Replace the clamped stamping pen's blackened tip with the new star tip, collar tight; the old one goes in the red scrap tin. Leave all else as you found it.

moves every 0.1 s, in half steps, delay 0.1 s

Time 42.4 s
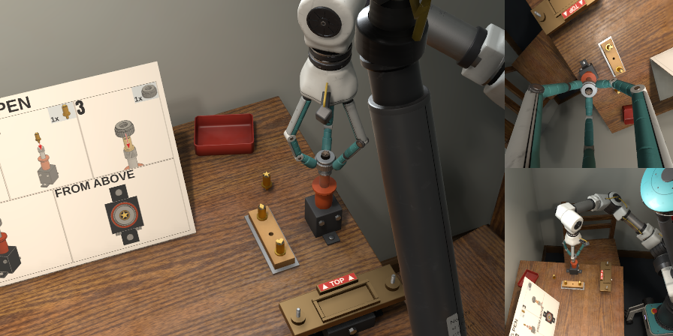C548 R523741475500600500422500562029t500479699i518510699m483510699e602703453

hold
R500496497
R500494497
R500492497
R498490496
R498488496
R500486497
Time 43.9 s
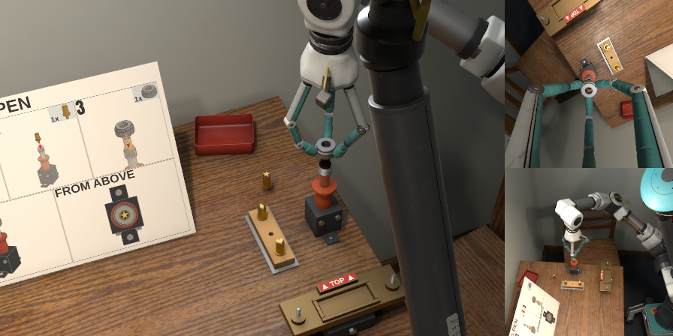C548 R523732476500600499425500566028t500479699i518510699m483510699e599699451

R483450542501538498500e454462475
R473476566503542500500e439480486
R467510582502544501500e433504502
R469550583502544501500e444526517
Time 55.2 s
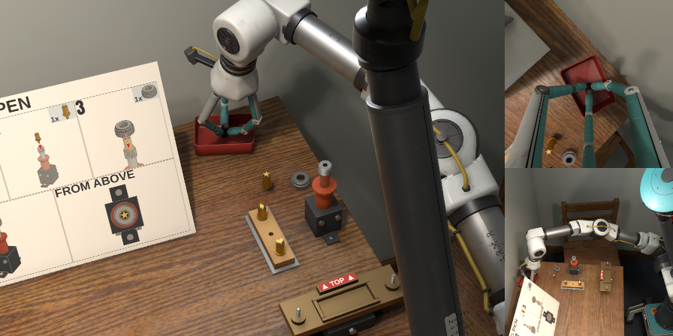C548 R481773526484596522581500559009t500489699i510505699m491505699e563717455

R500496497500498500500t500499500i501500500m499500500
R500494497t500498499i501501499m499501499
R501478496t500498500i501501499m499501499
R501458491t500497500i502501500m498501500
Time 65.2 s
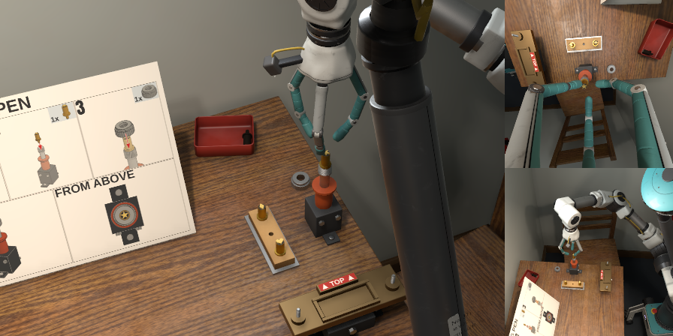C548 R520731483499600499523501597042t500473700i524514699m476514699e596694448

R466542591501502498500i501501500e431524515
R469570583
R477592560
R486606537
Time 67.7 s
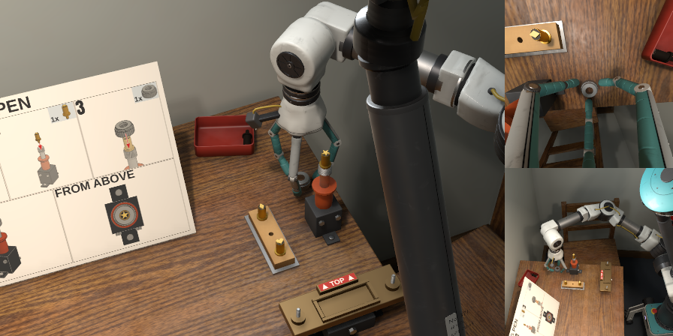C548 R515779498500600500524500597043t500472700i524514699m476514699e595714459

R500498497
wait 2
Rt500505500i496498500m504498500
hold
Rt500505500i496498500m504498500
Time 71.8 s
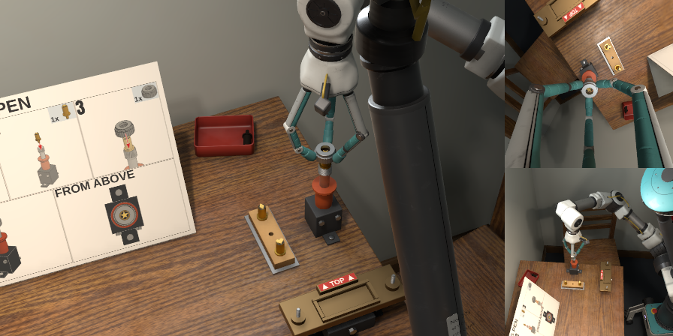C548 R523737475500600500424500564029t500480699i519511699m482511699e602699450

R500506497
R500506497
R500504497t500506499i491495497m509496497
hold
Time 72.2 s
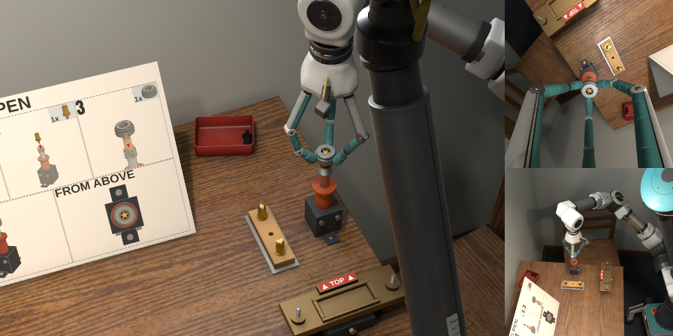C548 R524738475500600500424500565029t500480699i518511699m482511699e603699451

hold
hold
R498504496
R498512496
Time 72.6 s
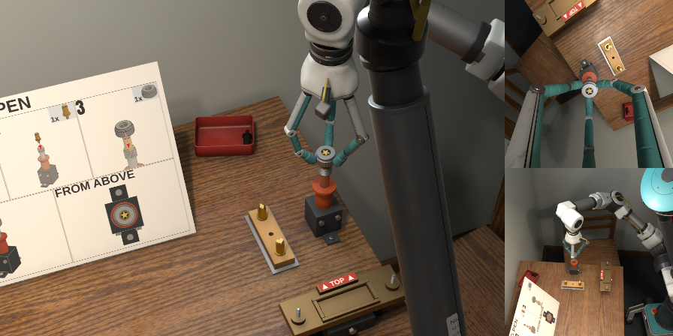C548 R524739475500600500424500564029t500480700i518511699m482511699e603699451

R500516497
R500514497
R501510496
R499506494500504500500
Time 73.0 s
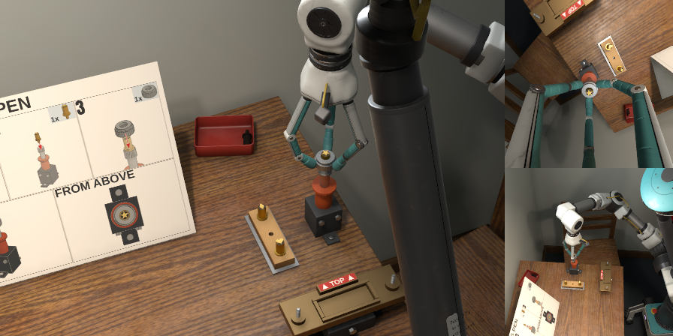C548 R523741475500600500424500564029t500480700i518511699m482511699e603701452

R500504497500520500500
R500500497500542500500e500494497
R500498497500576500500
R498498496500604500500
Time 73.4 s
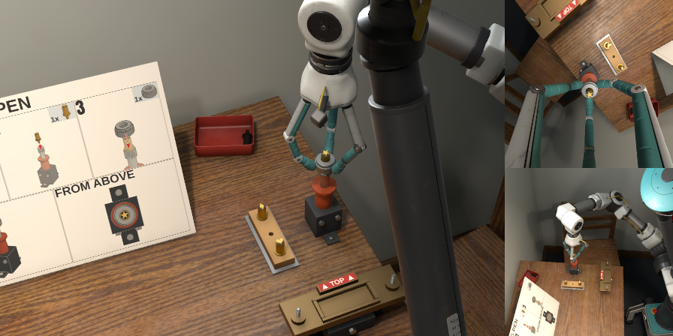C548 R524742475500600500435500576029t500480699i519511699m482512699e604700451

R500500497500622500500
R500498497500630500500m507494497e504486491
R500498497500632500500
R500498497501632498500
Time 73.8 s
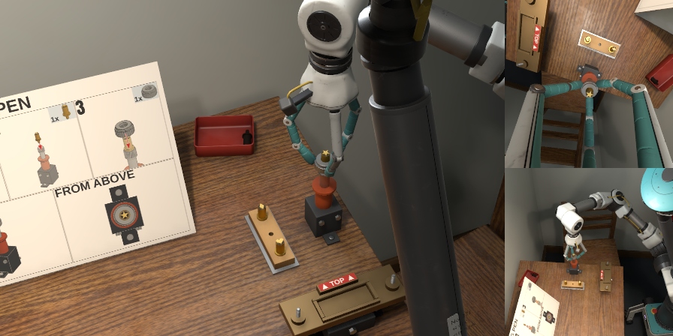C548 R523742475500600499512501599029t500480700i519511699m482511699e605697449

R500498497500632500500e502484490
R500498497500632500500
R500498497500632500500
R500498497501630498500e500482486
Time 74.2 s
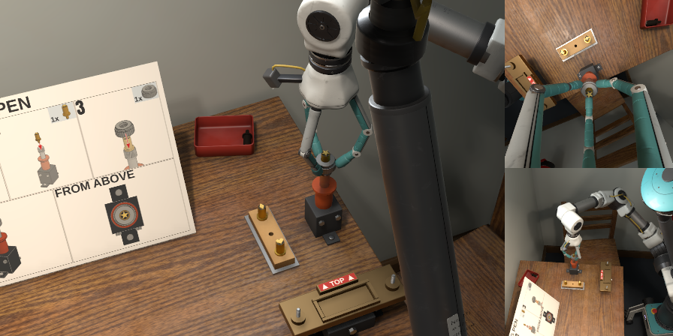C548 R523742475500600499573501568029t500480700i519511699m482511698e605694447

R500498497501632498500
R501498496501632498500e501496496
R502498497500632500500
R502498497500632500500e503510507
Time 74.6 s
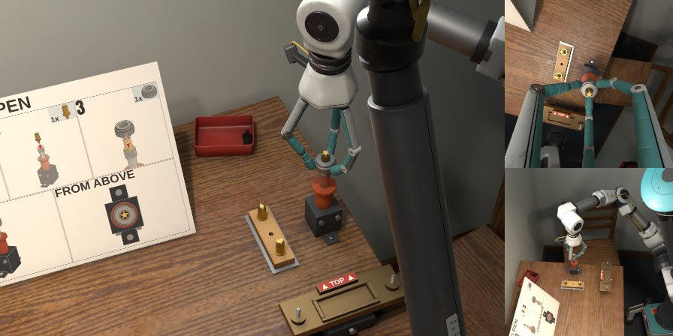C548 R523742475500600500600500496029t500480700i519510699m482510698e605691445

R502498497500632500500i490497498m506496499
R501498496500632500500
R501498496500632500500e495506507
R501498496501632498500
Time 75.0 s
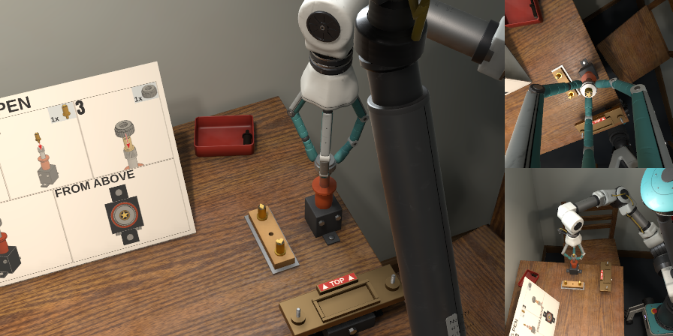C548 R523742475499600500567500425029t500479700i518511699m482510699e606691445

R501500496498632499500e496512509
R501498496498632499500i493497498m508496498
R500500497500630500500
R501498496500630500500e495506507
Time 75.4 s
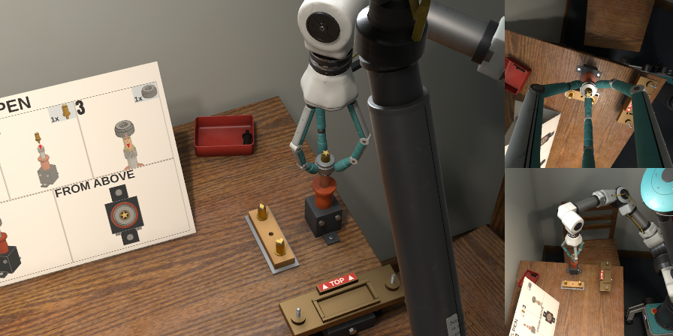C548 R523743475500600500493500400029t500479700i517511699m481510699e605691445

R501498496500632500500
R501500496498632499500e498514510
R501498496500632500500
R500500497500632500500
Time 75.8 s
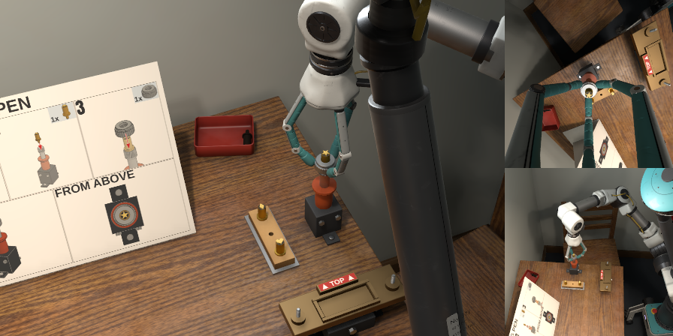C548 R523743475500600500424500435029t500480700i517511699m481510700e605691445

R501498496500632500500t500507498i494495498m509496497
R499498494500624500500
R498498496498588499500
hold
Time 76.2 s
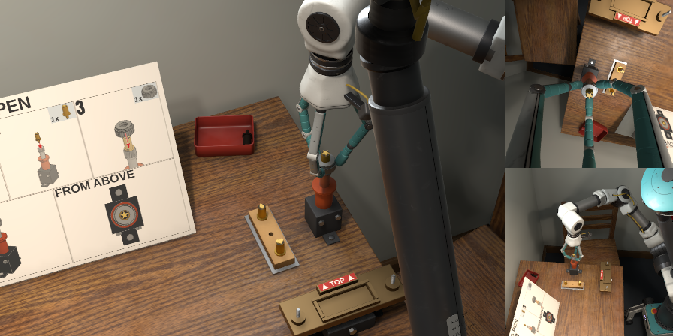C548 R524743475500600500401500511029t500480699i518511699m482511699e605689443

Ri492495497m509494497
hold
hold
R499498494502498501500t500505499i494496498m506496498
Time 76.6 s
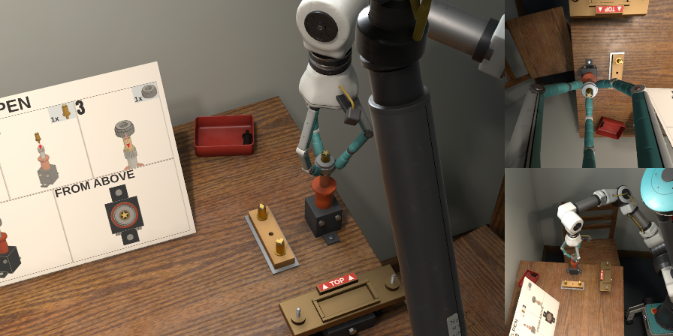C548 R523743475500600500402500518029t500480699i518511699m482511699e605689443

R501498496502488501500t500502500i498499500m502499500
R501498496500450500500t500499500i501500500m500501500
R500500497500408500500t500499500i502500500m499501500
R497500498500378500500t500498500i502501500e496524519
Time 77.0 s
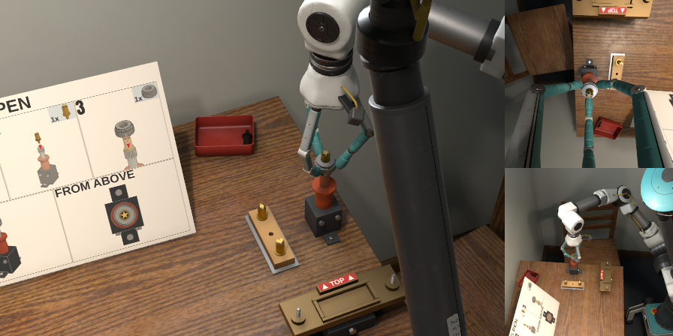C548 R523743475500600500400500492032t500479700i519512699m480512700e605690444

R500498497500368500500t500498500i503501500m499501500
R500496497500366500500t500498500i502501500m499501500
R500498497500366500500i501500500
R500500497500364500500e500526517
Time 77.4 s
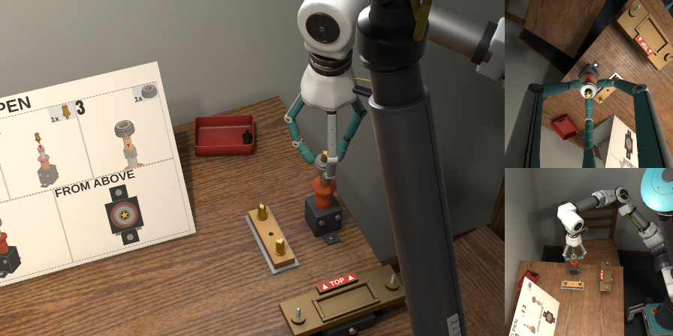C548 R523743475500600500437500423037t500476700i522513699m479513700e605694447

R500498497502364501500t500499500
R500496497502364501500
R500498497500364500500t500499500
R498500499501366498500e494524515
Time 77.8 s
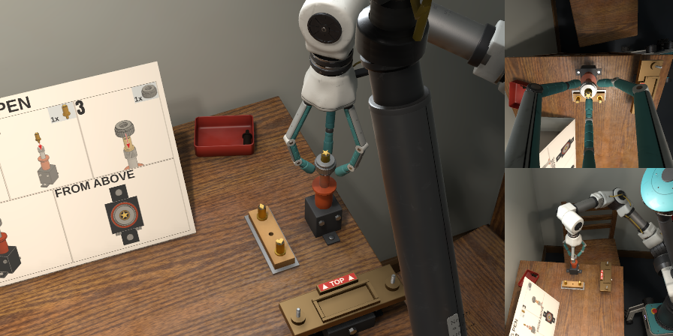C548 R523743475500600500514500401037t500475700i522513699m479513700e605698450

R500498497501366498500
R500496497502366501500
R500498497500364500500e496520512
R500500497500364500500
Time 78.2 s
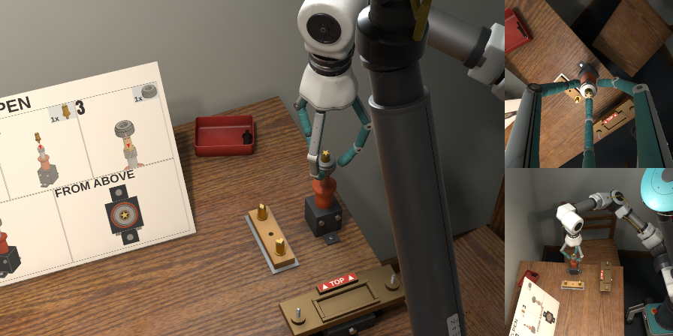C548 R523743475500600500575500434037t500475700i522513699m479513700e604701452

R498498496500364500500
R498498496500364500500
R500498497500364500500e493516510
R500498497500364500500e502504501
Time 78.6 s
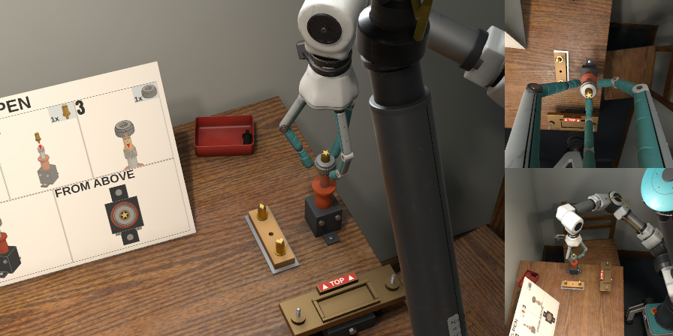C548 R523743475500600500598500521037t500475700i522513699m479513700e603704453

R500496497500366500500
R500498497500366500500e498506503
R498500499500364500500e500506503
R500498497500364500500e504498498
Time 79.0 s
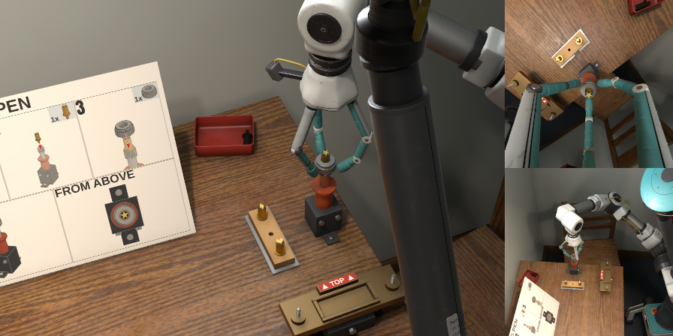C548 R523743475500600500552500586037t500475700i522513699m479513700e603704453

R501496496500364500500
R498498496500364500500e500506503
R497500498500364500500e500500500
R500498497500366500500
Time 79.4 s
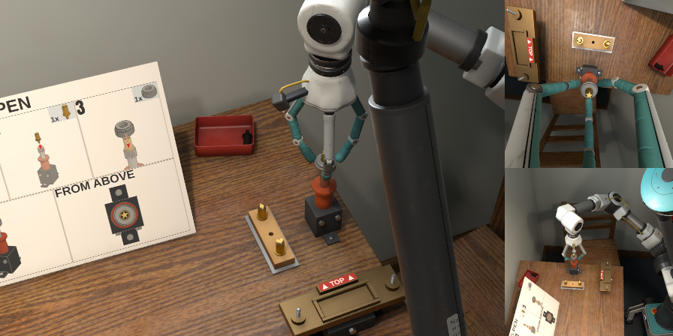C548 R523743475500600500482500598037t500475700i522513699m479513700e603703453

R500496497500372500500
R500498497500410500500
R498500499500454500500
hold
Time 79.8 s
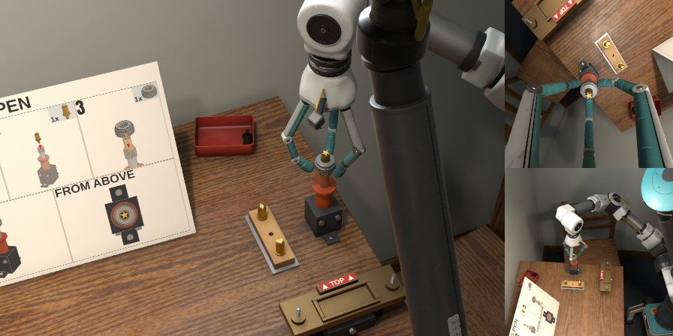C548 R523744475500600500425500566037t500475700i522513699m479513700e603705454

R501496496
hold
Rt500504500i498499500m502498500
Rt500506500i496498500m504497500
R498498496500502500500t500506500i496498500m504497500
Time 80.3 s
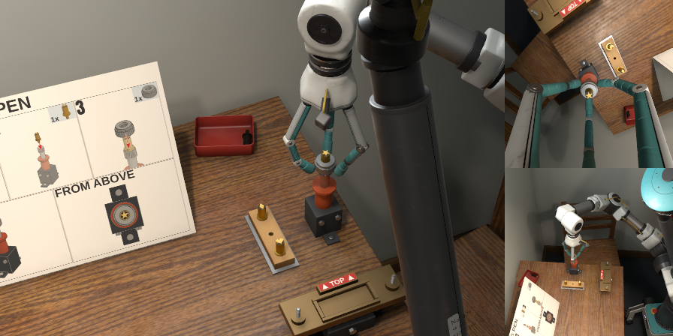C548 R523743475500600500423500563033t500478700i520512699m480511699e603705454

Rt500501500i496498500m504498500
R500498497500504500500t500503499i498498499m502499499
R500498497500508500500t500508497i493496497m508496497
R500498497500520500500t500512496i488493496m512493496e500494497
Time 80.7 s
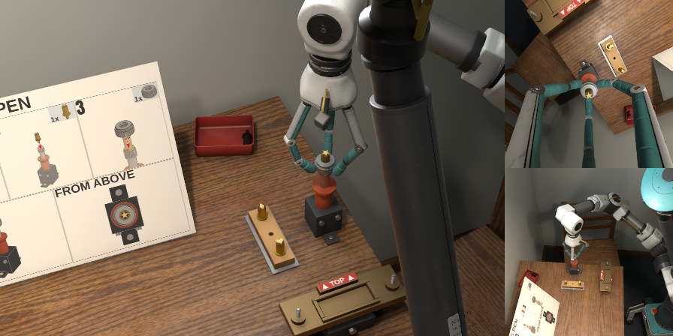C548 R523743475500600500424500565030t500479700i519511699m482511699e603705454

R500498497500554500500t500513496i486492495m514491495
R498496496500592500500
R498498496500620500500i485492496
R497496498500630500500m512491496e506488492
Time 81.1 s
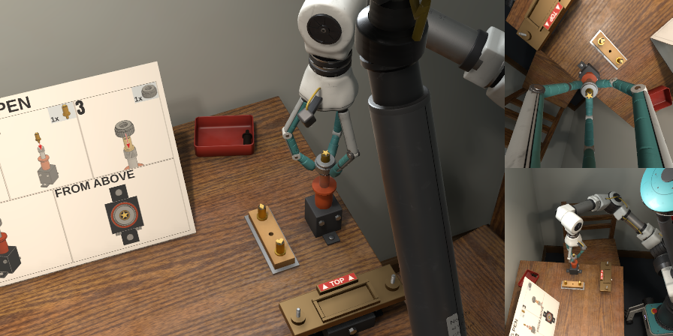C548 R523744475500600499461501592028t500480699i519511699m483511699e604703453

R498496499501634498500
R500496497501634498500
R500498497500634500500e506488492
R500498497502634501500
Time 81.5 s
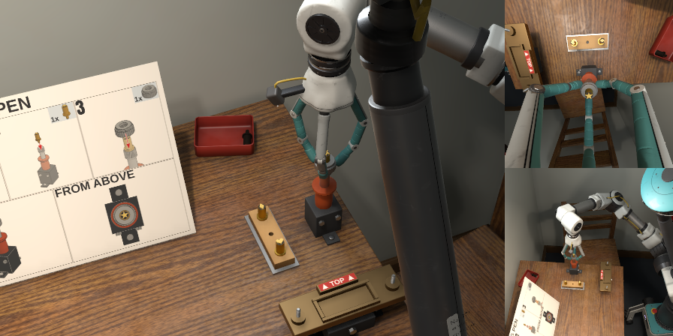C548 R523744475500600499549500587028t500480699i518511699m482510699e604700451

R500498497500634500500
R498498499500634500500e502484490
R500498497500634500500
R500496497501634498500i487492495m514492495
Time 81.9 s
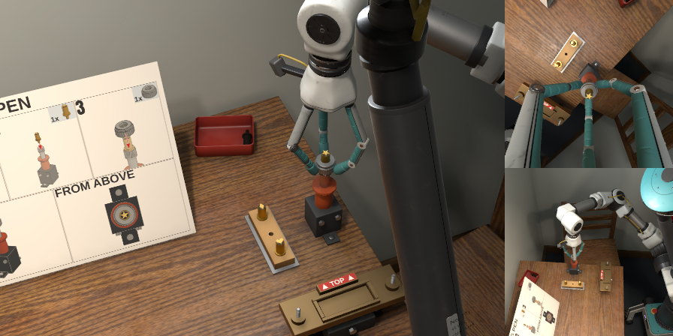C548 R523744475500600500594500534028t500480699i518511699m482510699e605696449

R500498497500634500500e500484490
R501498498500634500500
R501496498500632500500
R501498498500632500500
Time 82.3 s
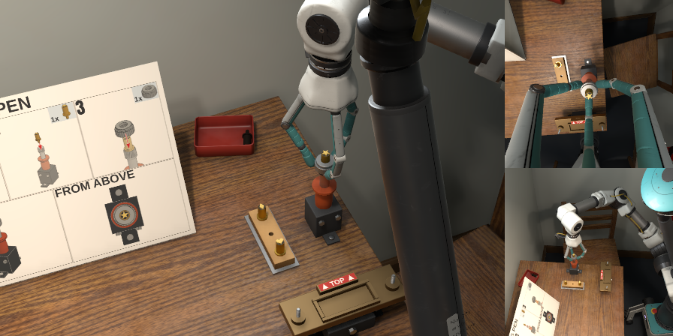C548 R523744475500600500590500456028t500480699i518511699m482510699e605693446

R500498497500634500500e497496498
R500498497501634498500
R500498497500634500500e497506505
R500496497500634500500
